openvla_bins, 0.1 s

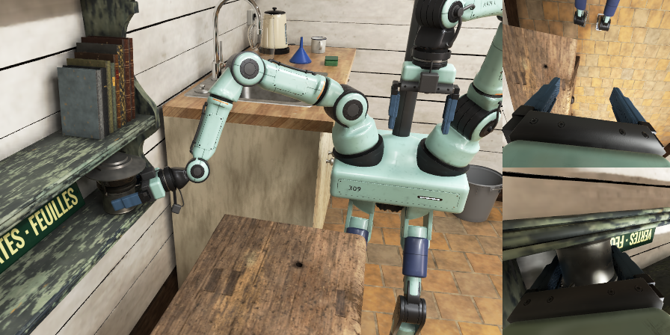R -357 76 1171, -95 31 -6, 19 43 -88, 86. L 345 -89 896, -1 90 44, 96 12 -24, 94. Camera 1401, 1 -90 -44

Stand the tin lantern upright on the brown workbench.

128 127 127 128 128 128 206 128 128 128 128 128 128 255
